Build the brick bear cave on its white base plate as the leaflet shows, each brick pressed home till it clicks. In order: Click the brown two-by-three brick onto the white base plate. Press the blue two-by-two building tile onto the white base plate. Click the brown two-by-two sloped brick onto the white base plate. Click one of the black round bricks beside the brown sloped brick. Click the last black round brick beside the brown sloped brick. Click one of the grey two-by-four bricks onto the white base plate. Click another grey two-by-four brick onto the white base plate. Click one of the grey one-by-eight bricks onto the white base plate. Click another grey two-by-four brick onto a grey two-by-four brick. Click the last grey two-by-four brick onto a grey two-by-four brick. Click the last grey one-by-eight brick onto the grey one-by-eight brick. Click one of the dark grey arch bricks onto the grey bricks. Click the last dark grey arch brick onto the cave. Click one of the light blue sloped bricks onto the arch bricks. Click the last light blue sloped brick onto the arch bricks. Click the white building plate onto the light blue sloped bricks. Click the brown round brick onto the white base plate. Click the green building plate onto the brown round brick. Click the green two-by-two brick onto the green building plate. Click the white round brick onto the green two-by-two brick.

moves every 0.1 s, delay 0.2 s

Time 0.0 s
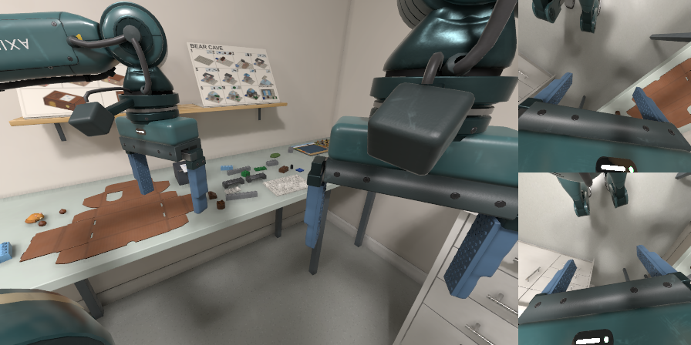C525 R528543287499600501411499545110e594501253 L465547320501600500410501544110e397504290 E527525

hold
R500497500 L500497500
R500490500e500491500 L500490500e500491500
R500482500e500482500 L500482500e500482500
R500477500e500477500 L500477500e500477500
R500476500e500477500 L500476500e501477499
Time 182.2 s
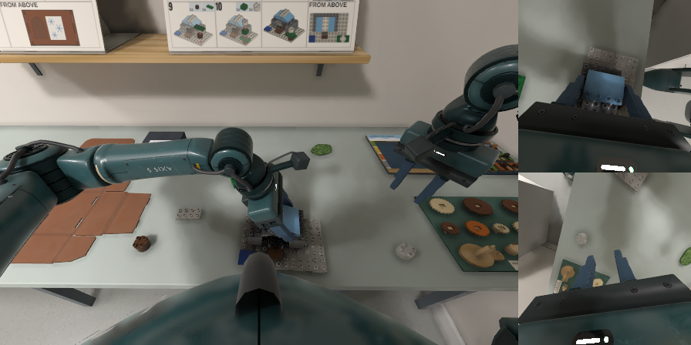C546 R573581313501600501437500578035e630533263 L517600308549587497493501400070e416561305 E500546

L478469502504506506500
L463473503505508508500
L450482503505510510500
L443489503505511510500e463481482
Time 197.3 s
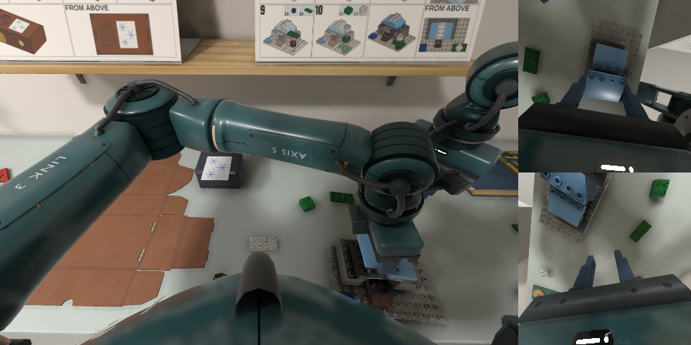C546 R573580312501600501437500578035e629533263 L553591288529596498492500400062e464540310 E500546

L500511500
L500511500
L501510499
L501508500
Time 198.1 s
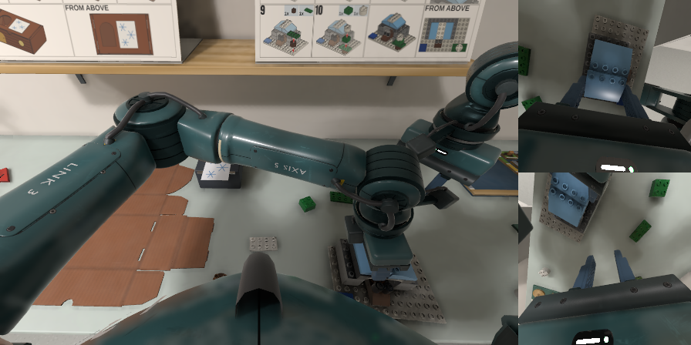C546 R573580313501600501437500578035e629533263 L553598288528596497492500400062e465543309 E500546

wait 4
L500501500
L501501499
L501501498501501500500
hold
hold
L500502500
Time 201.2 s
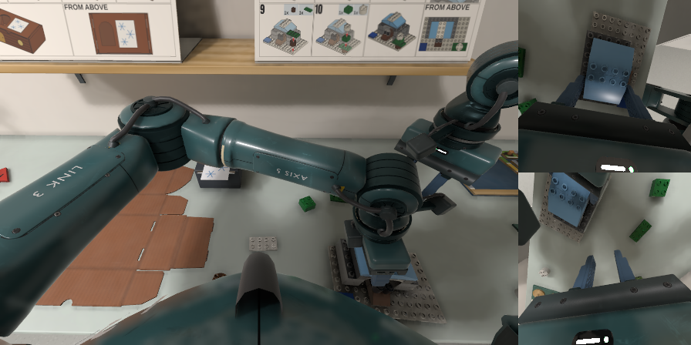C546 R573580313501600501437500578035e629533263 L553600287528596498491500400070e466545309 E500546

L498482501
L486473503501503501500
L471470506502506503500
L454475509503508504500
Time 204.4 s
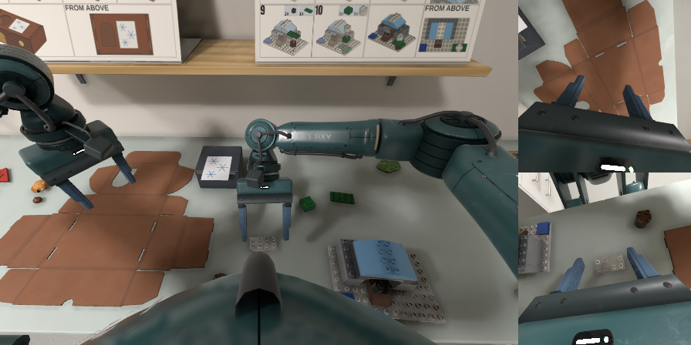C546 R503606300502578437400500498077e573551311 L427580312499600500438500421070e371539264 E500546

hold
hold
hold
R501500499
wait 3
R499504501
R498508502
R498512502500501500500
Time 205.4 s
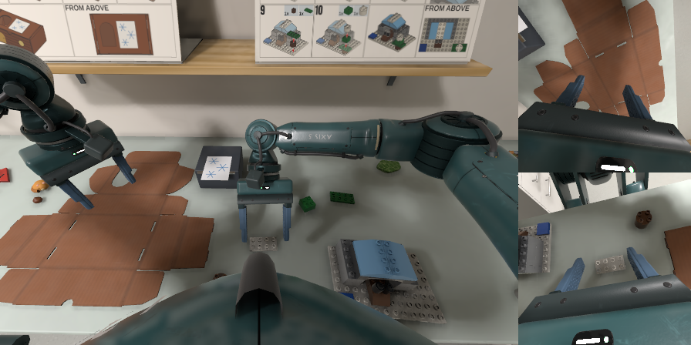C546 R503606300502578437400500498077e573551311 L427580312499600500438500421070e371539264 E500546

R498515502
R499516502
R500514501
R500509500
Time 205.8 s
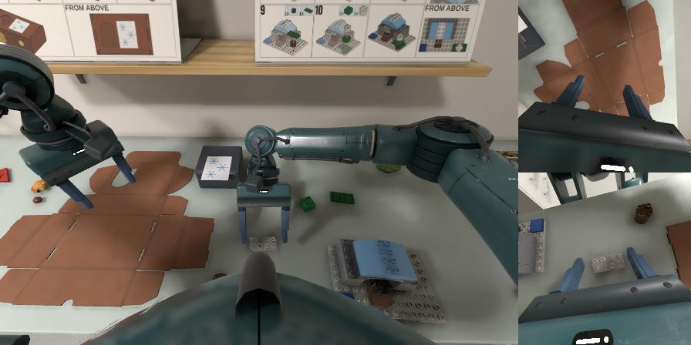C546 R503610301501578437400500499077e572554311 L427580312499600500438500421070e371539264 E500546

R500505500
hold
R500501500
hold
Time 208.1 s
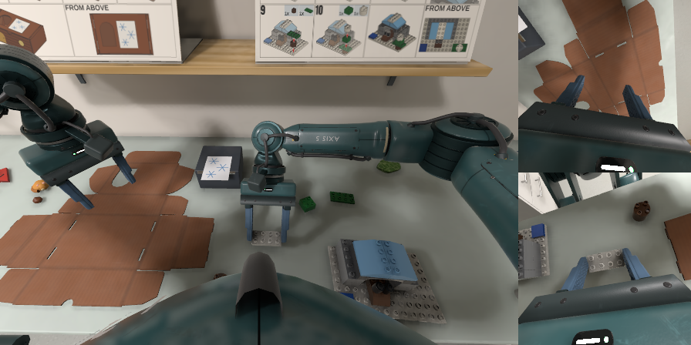C546 R505606300496581442401502510062e578550310 L427580312499600500438500421070e371539264 E500546

R529481493507527497500e549479474
R533484491506527499500e552484466
R535485490504527500500
R536487490503527501500
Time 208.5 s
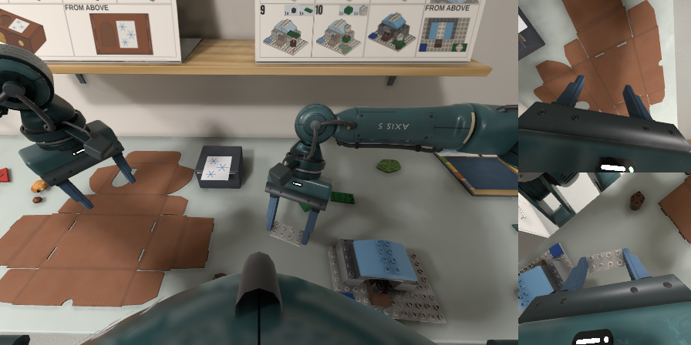C546 R516596298481588457412504547062e598540301 L427580312499600500438500421070e371539264 E500546

R537490490502527502500
R537492490501527503500
R536493490500527504500
R534495491500527505500
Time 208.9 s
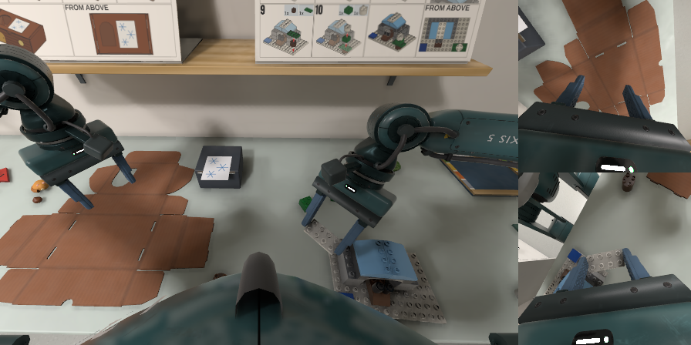C546 R531590294464589473437499578062e620538281 L427580312499600500438500421070e371539264 E500546

R532497491499526506500
R528499493497525508500
R524501495496524509500
R519503496497521508500
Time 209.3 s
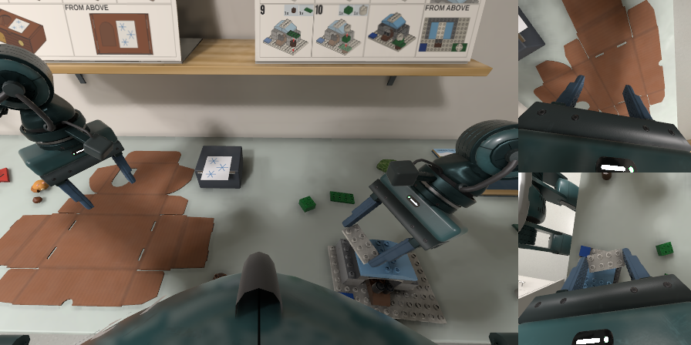C546 R546588290450586490473495596062e634541250 L427580312499600500438500421070e371539264 E500546

R514504497497516506500
R509505498498510504500
R505506499498505502500
R502504499499502501500
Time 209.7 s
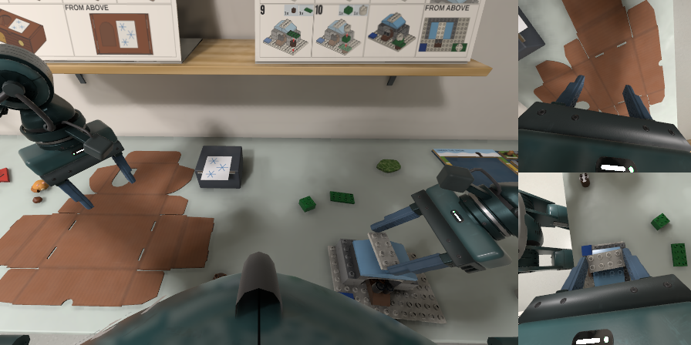C546 R554589288439579503504499600062e635543227 L427580312499600500438500421070e371539264 E500546

hold
hold
hold
hold
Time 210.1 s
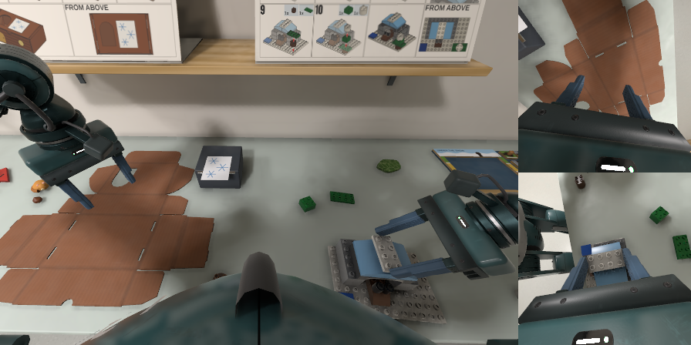C546 R556590287438578505509501600062e634543224 L427580312499600500438500421070e371539264 E500546

R503501501501500500500
R506503501501501501500
R506506501
R504507501
R502506501
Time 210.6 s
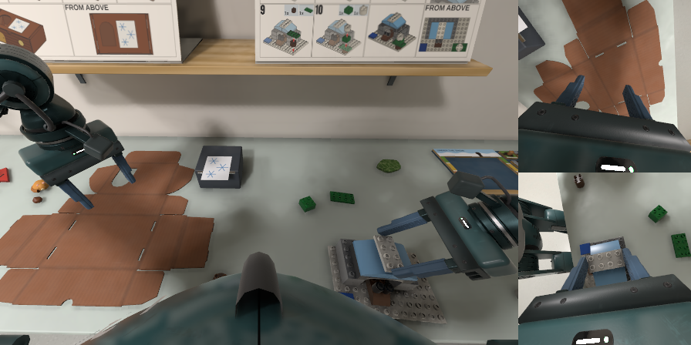C546 R557591287437577506510500600062e634543222 L427580312499600500438500421070e371539264 E500546

R501504500e499504498
hold
hold
hold
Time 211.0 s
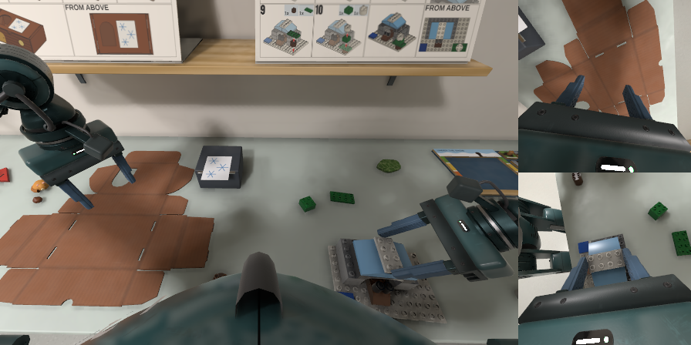C546 R558593288437577507510499600062e634543222 L427580312499600500438500421070e371539264 E500546

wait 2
R500504500
R500506500
R500509500
R500512499
R500512499500500499500
R500513500
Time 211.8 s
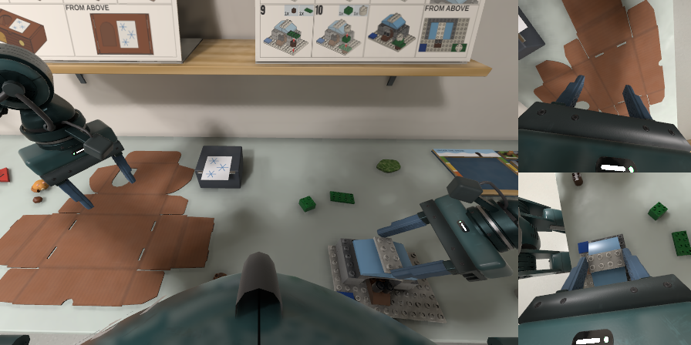C546 R558594288436577507510499600062e634543222 L427580312499600501438500421070e371539264 E500546

hold
hold
hold
R500508500
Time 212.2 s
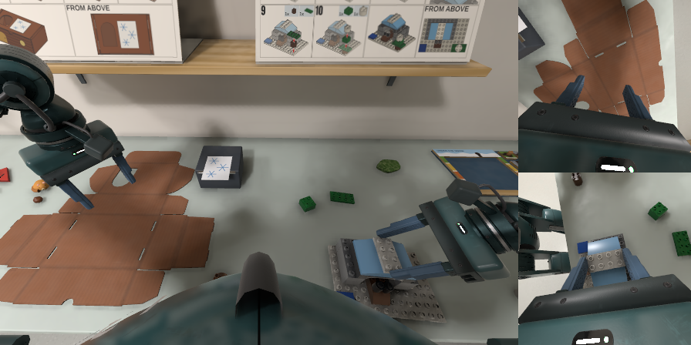C546 R558594288436576507510499600063e634543222 L427580312499600501438500421070e372539264 E500546

R500505499499500498510
R500504499499500498508
hold
hold
R500498500 L501500499501499500475
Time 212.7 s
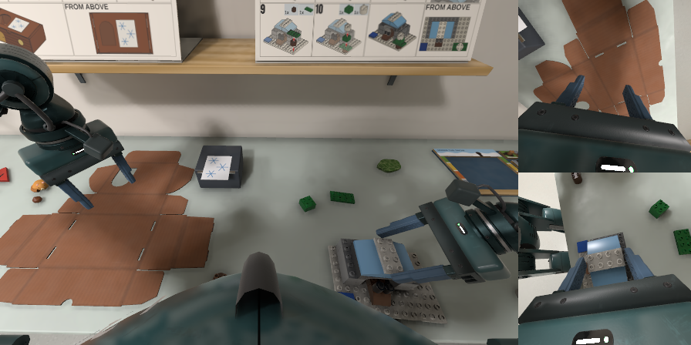C546 R558595287437577507510500600072e634543221 L427580312499600500438500421070e371539264 E500546

R500492501 L506501497501497500500
R501484501501499499500 L513502493500494500500
R504478505504494493500 L526503486499489500500
R507476511507489486500 L537504480500486500500
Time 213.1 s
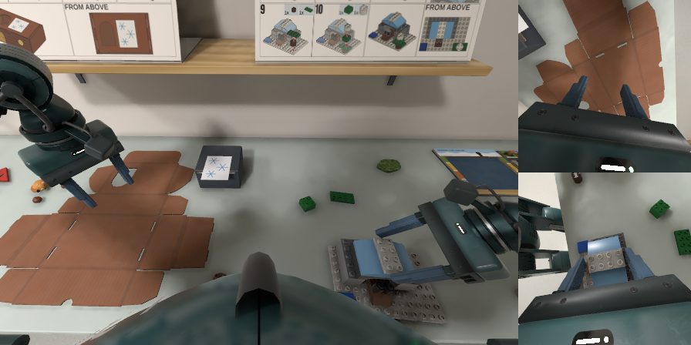C546 R558594288437577506510500600070e634543222 L428580311499600501440500420056e371539264 E500546

R511481519508484482500 L544507476500486499500
R515486525508481479500 L548509473500486499500e520496533
R517491530507479478500 L550511473499486499500e524496538
R517493532506479478500 L549513473499487499500e532496541
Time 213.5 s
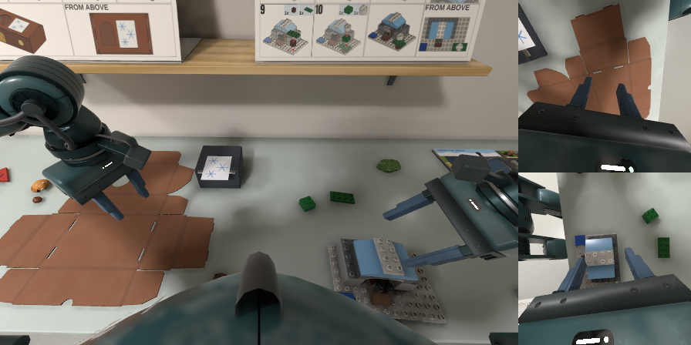C546 R561584292450587505494491599070e635542231 L442582304499600501455500411045e375539272 E500546

R517496530505479479500 L548517473499487499500e536502542
R516497527503479480500 L547520474500486499500e543507542
R513499521501481483500 L543525475500486499500e547512538
R509500515500485486500 L538529478499486499500e545515530
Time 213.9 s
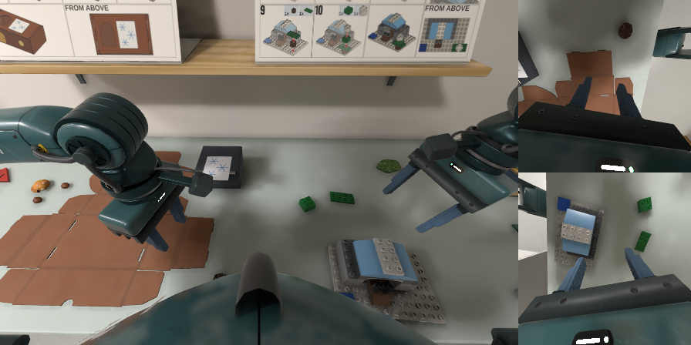C546 R568581305479598503461489591070e633539252 L463588292499600500473500404045e389538290 E500546

R506500509500490491500 L528531484499489499500
R503500505500494495500 L517529490500492499500
R501500503 L508522495500496499500
R500501501500500499500 L503514498
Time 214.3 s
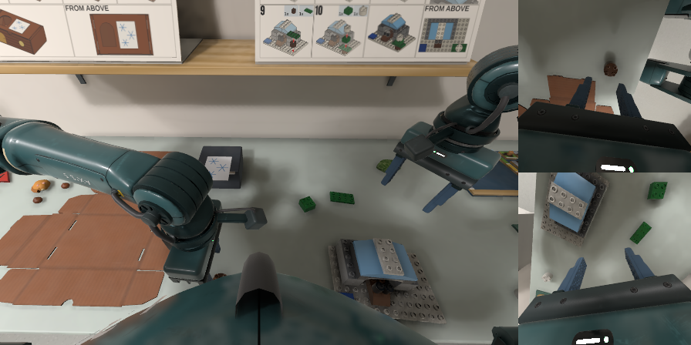C546 R572581312499600500440499580070e630537264 L479600283499600500492500400045e407544303 E500546

L501507500
R500500499
hold
hold
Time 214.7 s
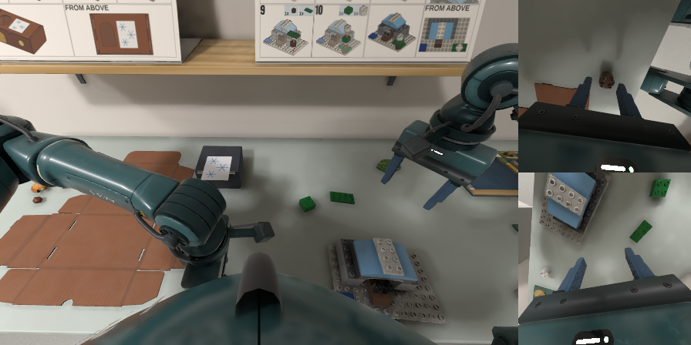C546 R573581312502600500438501579070e629536265 L481607282500600500495500400045e410549304 E500546

hold
L499504498500499500500
L498509496
L498513496500499500500
L499515498
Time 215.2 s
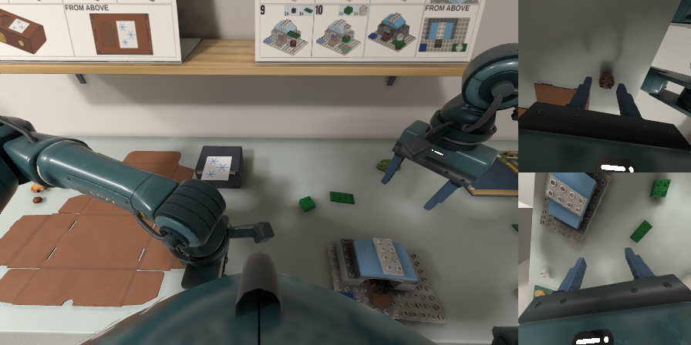C546 R573581312502600500438501579070e629536265 L481608282500600500496500400045e409549304 E500546

L500513499
L500508500
L500504500
hold
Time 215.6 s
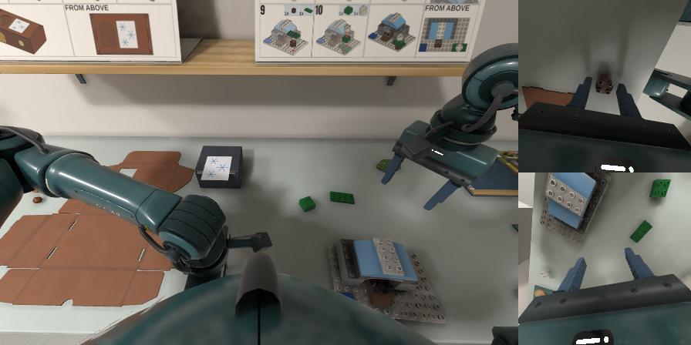C546 R573581312502600500438501579070e629536265 L481613281500600500497500400045e409553304 E500546

hold
hold
L500500500500500500460
L500500501500500500460
L500500501500500500460
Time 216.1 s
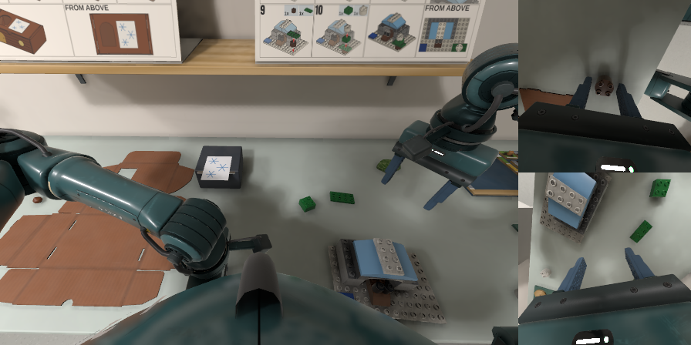C546 R573581312502600500438501579070e629536265 L481614281500600500497500400045e409554304 E500546

L500500500500500500465
hold
hold
hold
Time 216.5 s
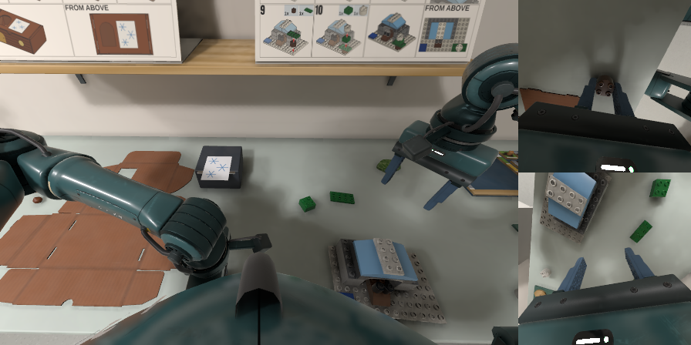C546 R573581312502600500438501579070e629536265 L481614281500600500497500400030e409554304 E500546

hold
L500492500
L499483501
L496469503500502500500
L490458507500506500500
L477456514500511500500
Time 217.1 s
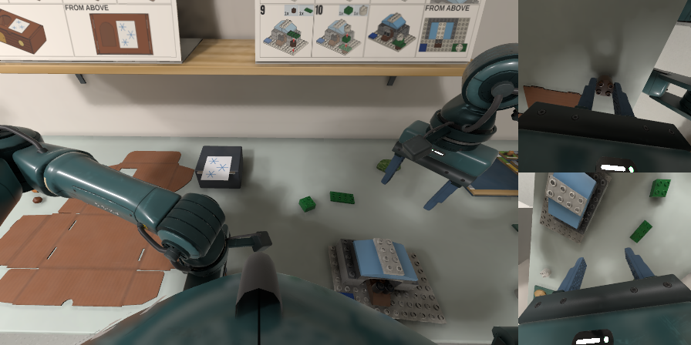C546 R573581312502600500438501579070e629536265 L480611281500600500496500400029e409552304 E500546

L464461522500514501500
L455469527500516500500
L451476530501515500500
L449482531501514501500
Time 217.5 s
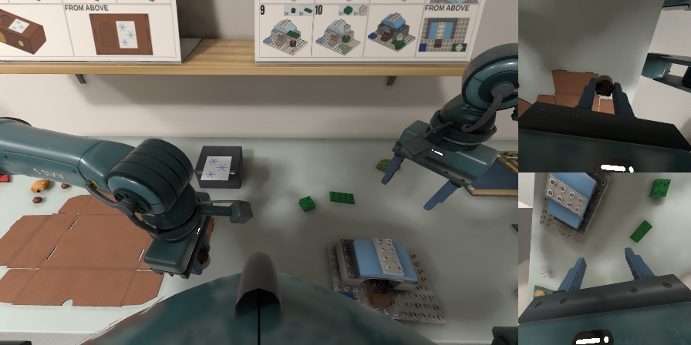C546 R573581312502600500438501579070e629536265 L471593287500600500482500402029e397540297 E500546

L448485531500515501500e467497456
L448489531500515501500e474499460
L449492530500515501500e481499466
L456494526501515501500e488500475
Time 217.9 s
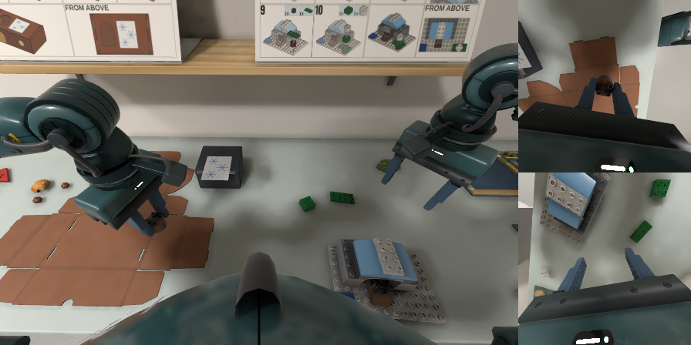C546 R573581312502600500438501579070e629536265 L450584299501600500461500408029e378538277 E500546

L466496521501514501500e492501483
Re500496499 L477498514500510501500e496503492
L486499508500506501500e498503496
L493500504e499501498
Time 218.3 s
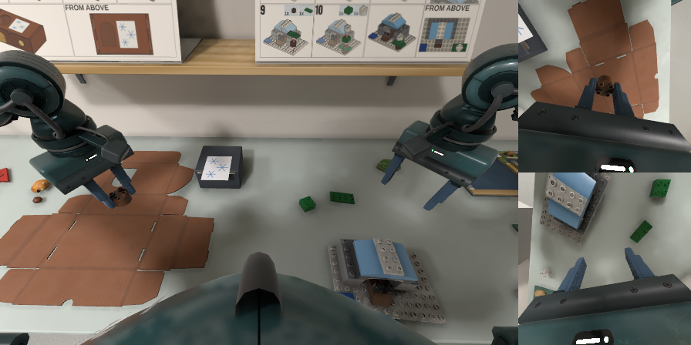C546 R573581312502600500438501579070e629536265 L432581310501600500443500418030e372538265 E500546

Le500498499
L500500500500501500500
hold
hold
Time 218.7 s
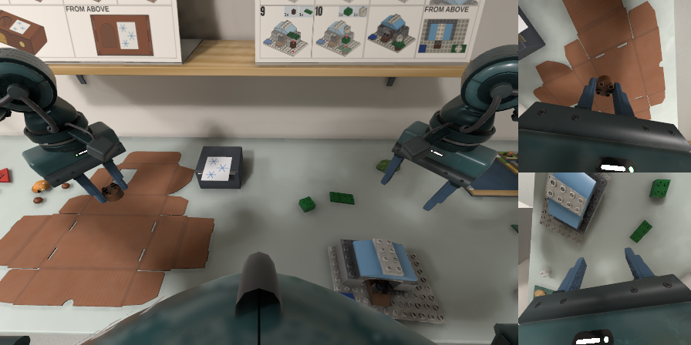C546 R573581312502600500438501579070e629535265 L428581312500600500438500421030e371539264 E500546

hold
B499497500
B498493500
R501500500 L501500500 B496488500
B495484500
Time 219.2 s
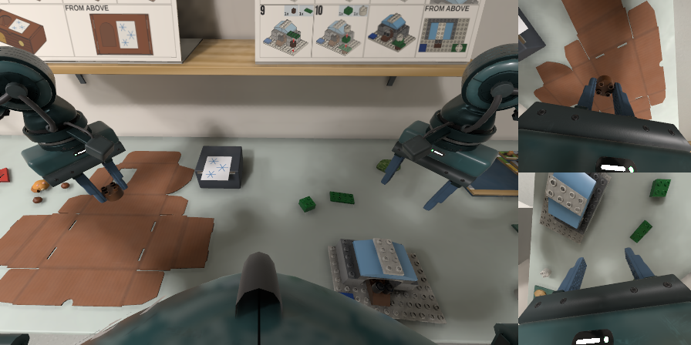C546 R573581312502600500438501579070e629535264 L428581312500600500438500422030e371539264 E500546

B494479500
B493475501
B491472501
B490469500
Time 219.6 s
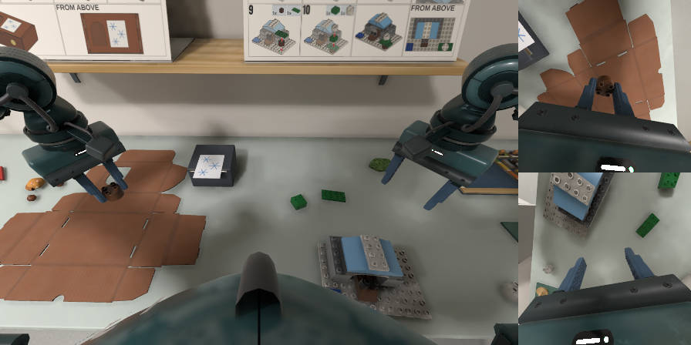C546 R573581312502600500438501579070e629535265 L428581312500600500438500422030e371539264 E500546

B489466500
B489464501
B489463501
B489463500
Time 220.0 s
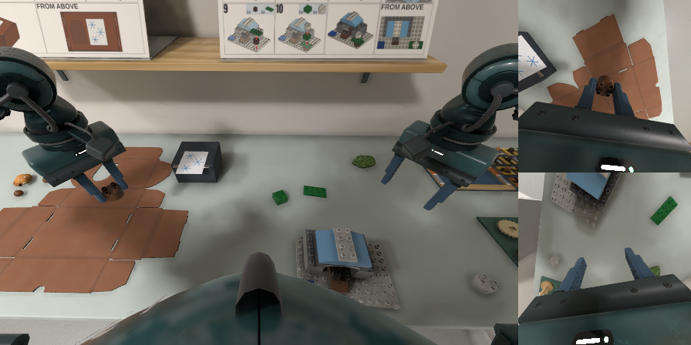C546 R573581312502600500438501579070e629535265 L428581312500600500438500422030e371539264 E500546

B488463500
B488463501
B489463501
B490465500
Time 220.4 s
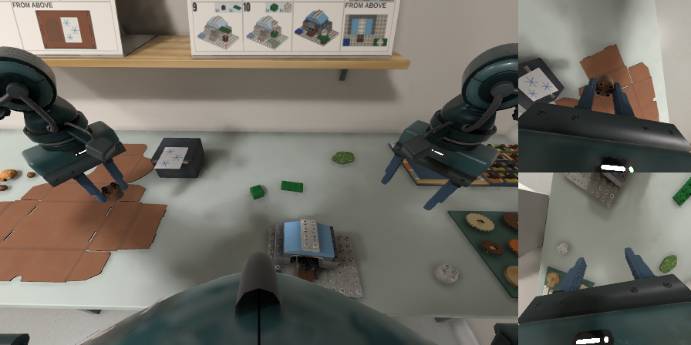C546 R573581312502600500438501579070e629535264 L428581312500600500438500422030e371539264 E500546

B490468500
B491471501
B492474501
B493478500
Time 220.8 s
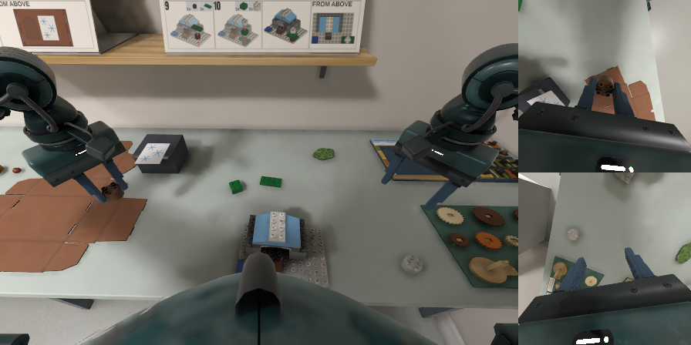C546 R573581312502600500438501579070e629535264 L428581312500600500438500422030e371539264 E500546

B494482500
B496486500
B498491500
hold
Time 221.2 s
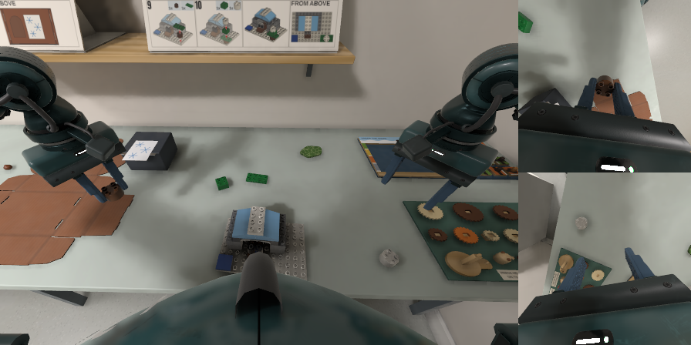C546 R573581312502600500438501579070e629535265 L428581312500600500438500422030e371539264 E500546

hold
hold
hold
hold
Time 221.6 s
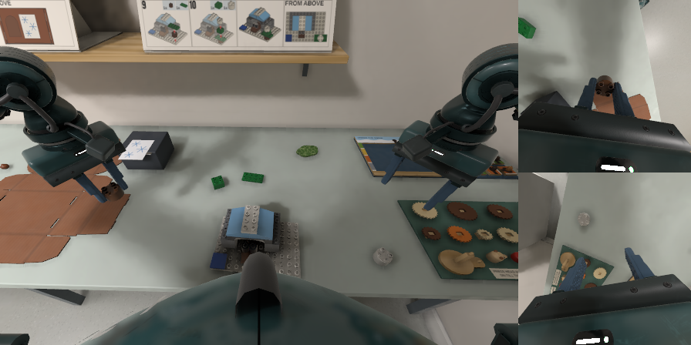C546 R573581312502600500438501579070e629535265 L428581312500600500438500422030e371539264 E500546

L504494499500499500500
L510489498500497500500
L524486494500494500500
L539486490500491500500
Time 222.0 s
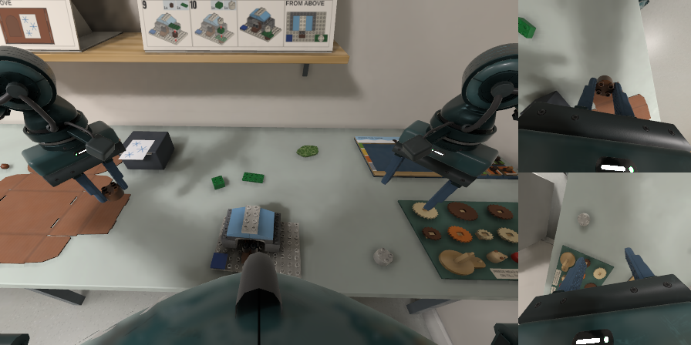C546 R573581312502600500438501579070e629535265 L428580312500600500438500421030e372538264 E500546

L550488487500489500500
L555493485500490499500e528488540
L557497485499491499500e532487541
L558500485499491499500e539487542
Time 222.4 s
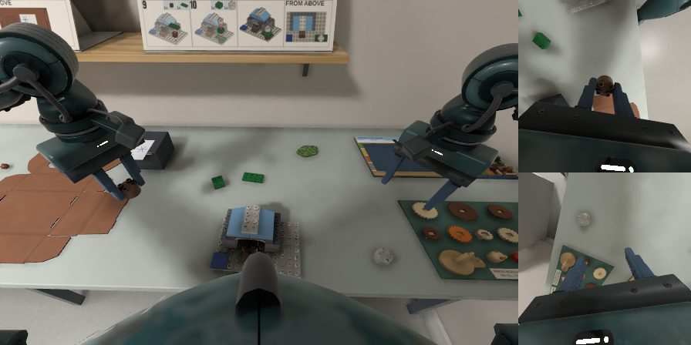C546 R573581312502600500438501579070e629535265 L443574308499600500448500414030e377535275 E500546

L557504484500491499500e544490540
L557506484500491499500e547491537
L557509485500492499500e552492534
L556512486500492499500
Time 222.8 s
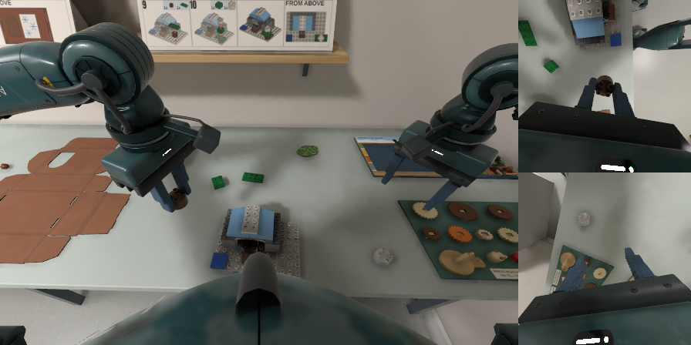C546 R573581312502600500438501579070e629535265 L467574302499600500460500408030e393530293 E500546

L555516486500492499500
L554520485500491499500
L552525486500491499500
L548530487500491499500
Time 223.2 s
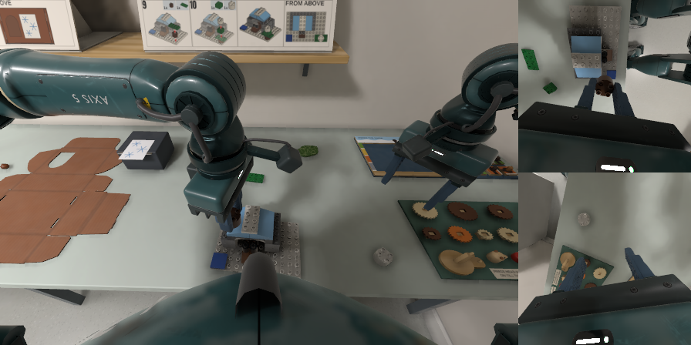C546 R573581312502600500438501579070e629535265 L491580295499600500471500404030e417528307 E500546

L542536489500491500500
L535541491500492499500
L524540494500495499500
L513535497500497499500
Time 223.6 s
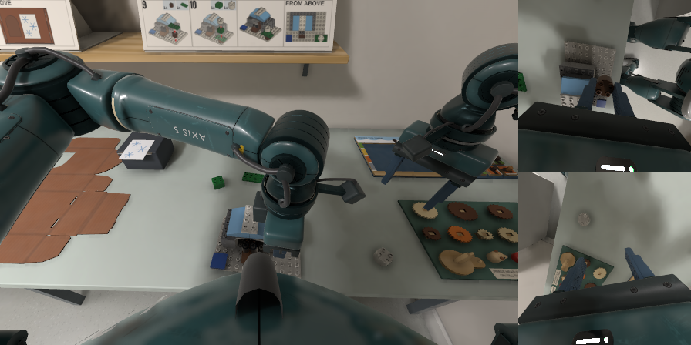C546 R573581312502600500438501579070e629535265 L511592290499600500484500401030e440533312 E500546

L505525500
L502516500
L500507500
hold
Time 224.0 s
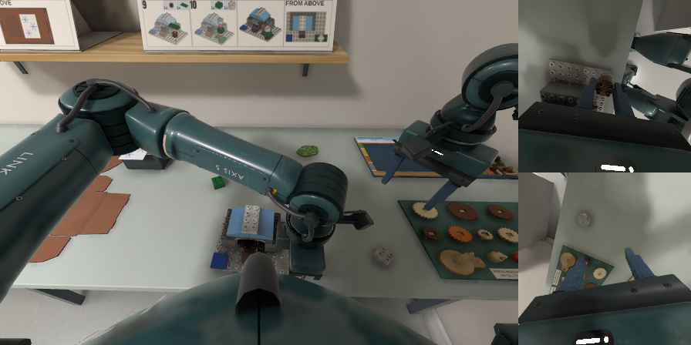C546 R573581312502600500438501579070e629535265 L519607288500600500490500401030e448541312 E500546

hold
hold
hold
L499503500500497501500
L498505500500494501500
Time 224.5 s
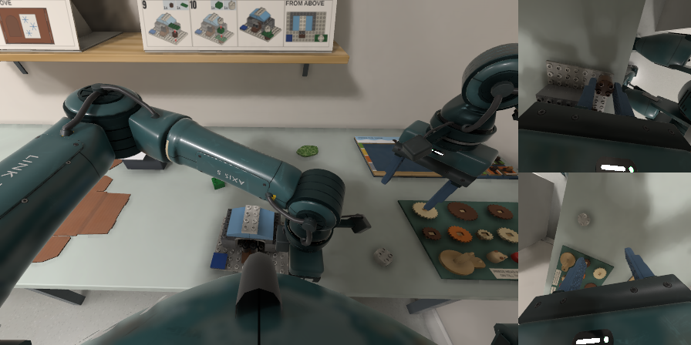C546 R573581312502600500438501579070e629535265 L519608288500600500489500401030e448542312 E500546

L499507500
L499507500500498500500
L500506500
L500503500
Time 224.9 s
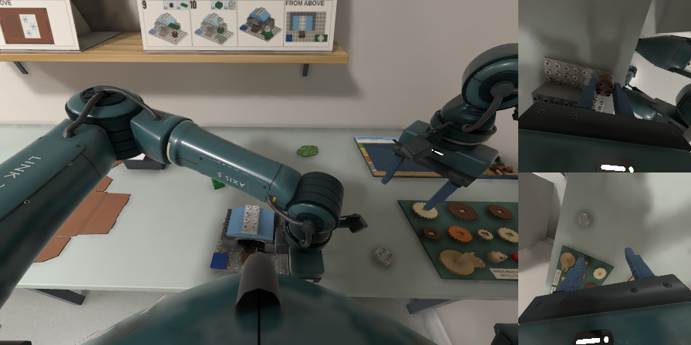C546 R573581312502600500438501579070e629535265 L518610288499600500495500400030e449543312 E500546

L500501500
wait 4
L500502500
L500504500
L500507500
L500509500
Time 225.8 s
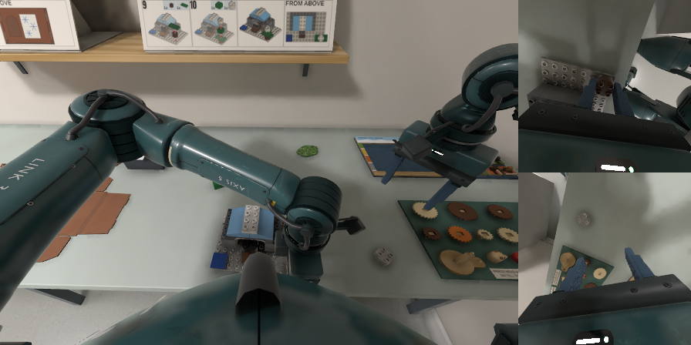C546 R573581312502600500438501579070e629535265 L518612288499600500496500400030e449544312 E500546

L500510500
L500510500
L500511500
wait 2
L500507500
L500503500500500500510e501498500
